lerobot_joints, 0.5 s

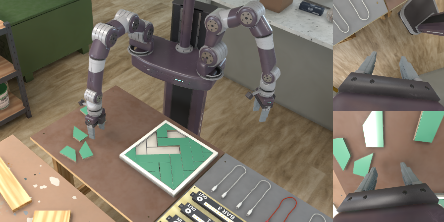R joints 3 50 24 90 2 15 -94, 449 -208 61, 0 1 -100, -100 3 0, 66. L joints 81 0 47 109 1 24 47, 108 469 212, 0 0 -100, -78 -62 0, 66. Torso joints 822. Base. Camera 1524 604 1382, -69 -29 -66, -44 90 6
{"right_j1.pos": 3.2, "right_j2.pos": 50.0, "right_j3.pos": 24.5, "right_j4.pos": 90.2, "right_j5.pos": 2.2, "right_j6.pos": 15.4, "right_j7.pos": -93.6, "right_grip.pos": 70, "left_j1.pos": 80.6, "left_j2.pos": -0.3, "left_j3.pos": 47.1, "left_j4.pos": 108.7, "left_j5.pos": 0.7, "left_j6.pos": 24.4, "left_j7.pos": 47.5, "left_grip.pos": 70, "t1.pos": 822.4, "forward.pos": 0.0, "left.pos": 0.0, "turn_left.pos": 0.0}

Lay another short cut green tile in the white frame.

{"right_j1.pos": 15.2, "right_j2.pos": 57.4, "right_j3.pos": 20.9, "right_j4.pos": 80.5, "right_j5.pos": 0.3, "right_j6.pos": 21.3, "right_j7.pos": -93.0, "right_grip.pos": 70, "left_j1.pos": 80.5, "left_j2.pos": -0.3, "left_j3.pos": 47.1, "left_j4.pos": 108.7, "left_j5.pos": 0.5, "left_j6.pos": 24.3, "left_j7.pos": 47.6, "left_grip.pos": 70, "t1.pos": 822.4, "forward.pos": -0.1, "left.pos": 0.0, "turn_left.pos": 0.0}
